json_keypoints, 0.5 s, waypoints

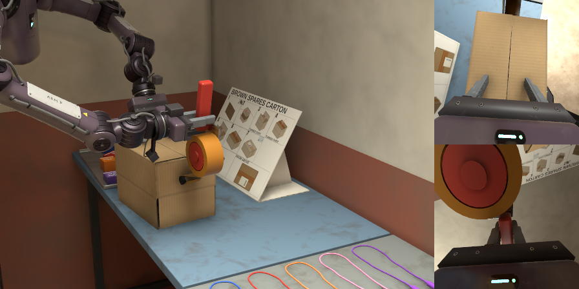R 580 -258 1141, 90 43 1, -42 88 22, 22. L 454 -25 1028, 22 -43 -88, -90 -44 0, 79. Base. Camera 435 -1675 1511, 11 95 -30, 99 -12 -1
{"right": {"points": [471.2, -309.3, 1140.4, 588.5, -276.7, 1136.8, 571.0, -239.7, 1146.1]}, "left": {"points": [428.4, 27.1, 1133.6, 410.0, -46.5, 1028.4, 498.6, -2.8, 1028.6]}, "base": [0.0, 0.0, 0.000]}

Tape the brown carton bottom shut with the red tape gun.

{"right": {"points": [470.3, -305.2, 1155.7, 582.7, -261.9, 1154.1, 574.3, -244.5, 1159.2]}, "left": {"points": [428.1, 26.8, 1124.0, 408.5, -45.9, 1018.0, 498.1, -1.5, 1018.2]}}
